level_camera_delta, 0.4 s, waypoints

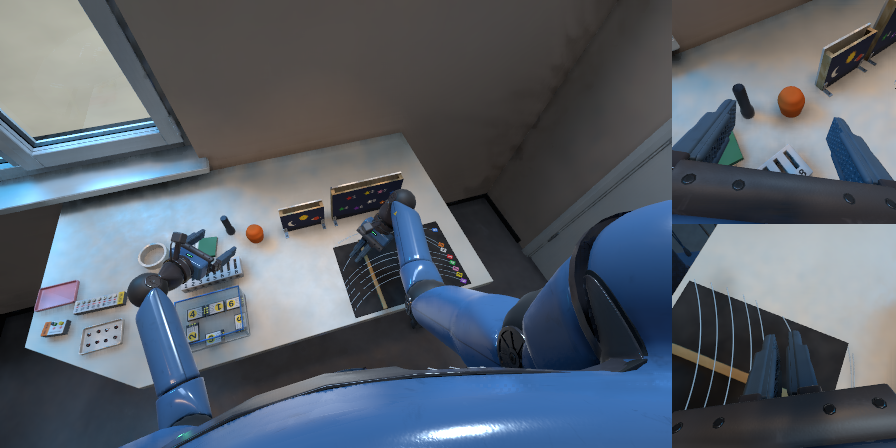R 65 826 418, -54 77 -36, -71 -18 68, 12. L -338 725 404, 30 51 80, 88 17 -44, 94. Base. Head -16 57. Camera 893, 0 84 54, 100 0 0

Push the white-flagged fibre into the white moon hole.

R503499524497514495500 L500501500500500500500 B500500500 E501500
